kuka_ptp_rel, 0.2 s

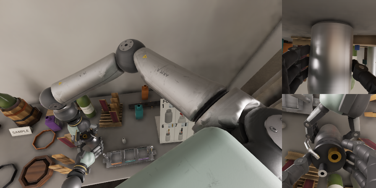R joints 91 -5 -111 82 -70 4 97, 473 79 164, 0 -1 -100, 17 98 -1, 54, tips 0 -37 145, 23 31 146, 0 35 147, -23 31 146. L joints -2 42 -57 106 19 -12 -62, 466 79 66, 77 -50 -40, 54 84 0, 67, tips 0 45 145, 23 -39 146, 0 -40 146, -23 -37 146. Torso joints 842. Base. Head -30 50. Camera 121 -37 785, 55 -32 -77, -50 -87 0

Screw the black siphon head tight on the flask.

R: PTP_REL {A1 -0.67, A2 0.14, A3 0.11, A4 0.13, A5 0.02, A6 -1.21, A7 23.29}
R: GRIP(39.4)
L: PTP_REL {A1 0.02, A2 -0.34, A3 -0.11, A4 -0.81, A5 0.05, A6 0.53, A7 -0.02}
L: GRIP(51.9)
SET_torso({t1 4.2})
